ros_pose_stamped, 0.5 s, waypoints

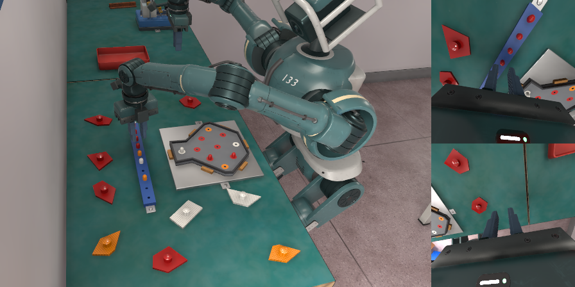R 329 -383 172, 0 0 -100, 1 -100 0, 22. L 513 -45 62, -1 1 -100, -95 -31 0, 22. Base. Camera 588 813 762, -26 -72 -64, -96 28 8
right_pose: {position: {x: 0.3286, y: -0.3829, z: 0.1725}, orientation: {x: 1.000, y: 0.005, z: -0.001, w: 0.001}}
right_gripper: {position: 0.0216}
left_pose: {position: {x: 0.5135, y: -0.0448, z: 0.0621}, orientation: {x: -0.810, y: 0.587, z: 0.004, w: 0.001}}
left_gripper: {position: 0.0216}
base: {forward: 0.0000, left: 0.0000, turn_left: 0.000}

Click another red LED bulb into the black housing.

right_pose: {position: {x: 0.3287, y: -0.3827, z: 0.1724}, orientation: {x: 1.000, y: 0.005, z: -0.001, w: 0.001}}
left_pose: {position: {x: 0.5167, y: -0.0469, z: 0.0290}, orientation: {x: -0.821, y: 0.571, z: 0.001, w: 0.002}}
